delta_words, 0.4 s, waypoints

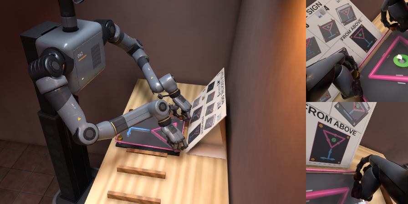R 121 969 955, 0 100 0, 71 0 -70, 12, tips 17 27 107, 26 67 109, 6 44 68, -13 40 60. L 166 969 1172, -2 100 0, -87 -1 49, 13, tips 16 -25 107, 26 -65 108, 6 -44 68, -13 -41 59. Base. Camera 1006, 1 59 81, 100 -1 0

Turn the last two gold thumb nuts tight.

R right 1 down 1 near 1 ccw 52 open 3t499499499i500501500m500500500r500500501 L left 2 tipaway 1 ccw 53 open 4t500502500i500496500m500500504r500501504
